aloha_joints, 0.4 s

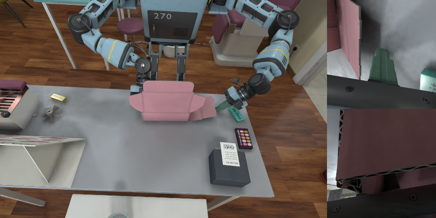R joints 102 31 -101 101 32 -68 86, 598 -122 47, 65 0 -76, -3 100 -3, 9. L joints 106 52 -106 83 130 -44 4, 557 239 38, 11 -64 -76, 8 76 -64, 0. Torso joints 417. Base. Camera 1061 -42 693, -60 2 -80, -3 100 4
[1.846, 0.913, -1.853, 1.451, 2.274, -0.776, 0.066, 0.00, 1.779, 0.535, -1.769, 1.763, 0.557, -1.182, 1.493, 0.08, 0.417, 0.000, 0.000, 0.000]

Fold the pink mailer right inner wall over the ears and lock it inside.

[1.843, 0.904, -1.850, 1.434, 2.280, -0.784, 0.059, 0.00, 1.750, 0.496, -1.798, 1.695, 0.505, -1.180, 1.505, 0.00, 0.417, 0.000, 0.000, 0.000]
